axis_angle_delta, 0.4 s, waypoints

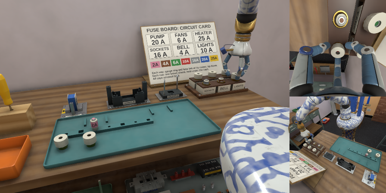R 592 -206 77, 0 1 -100, 91 -42 0, 46, tips 0 -31 147, 27 15 147, -26 16 146. Base. Camera -110 384 371, 88 -21 -43, -24 -97 -4

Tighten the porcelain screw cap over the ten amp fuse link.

position: 0.0 -0.1 0.2; rotation: 0.00 0.00 1.00 51.8; gripper: 4.5; thumb: 0.0 -0.1 0.0; index: 0.0 0.0 0.0; middle: 0.1 0.0 0.0
base: 0.0 0.0 0.0
